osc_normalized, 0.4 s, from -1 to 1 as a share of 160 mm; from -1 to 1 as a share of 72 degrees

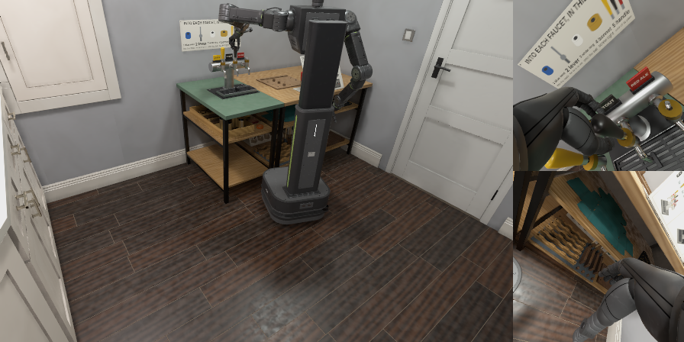R 164 -299 660, -7 -19 -98, 99 13 -10, 81, tips 13 -10 103, 18 89 104, 3 90 105, -11 90 102, -24 88 86. L 568 347 1080, 0 -1 -100, -91 -42 0, 37, tips 13 -14 105, 20 -64 106, 5 -64 105, -9 -34 55, -18 -33 50. Base. Camera -1662 829 1515, 80 -25 -55, -27 -96 5

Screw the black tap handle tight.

[0.002, -0.002, -0.001, 0.000, 0.000, 0.000, -1.00, 0.000, 0.000, 0.000, 0.000, 0.000, 0.000, 0.000, 0.000, 0.000, 0.000, 0.000, 0.000, 0.000, 0.000, 0.000, -0.001, 0.000, -0.001, 0.000, -0.003, 0.004, 0.09, 0.000, 0.000, 0.000, 0.000, 0.000, 0.000, 0.000, 0.000, 0.000, 0.000, 0.000, 0.000, 0.000, 0.000, 0.000, 0.000, 0.000, 0.000]
